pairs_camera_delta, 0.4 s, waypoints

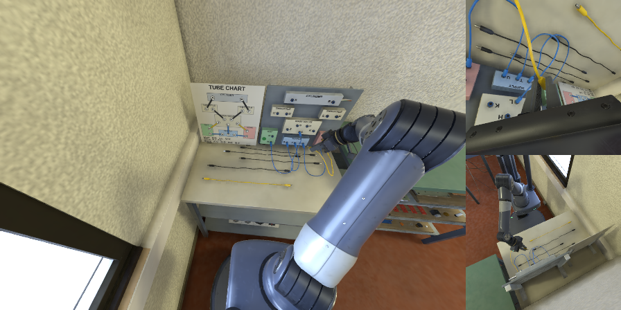R 386 -32 739, -35 29 89, -73 51 -46, 11. Camera 1486, 0 -66 -75

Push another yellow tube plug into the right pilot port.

position x=+62 y=-41 z=+42 rotation rx=+0.1 ry=+21.9 rz=+24.5 grip=-11
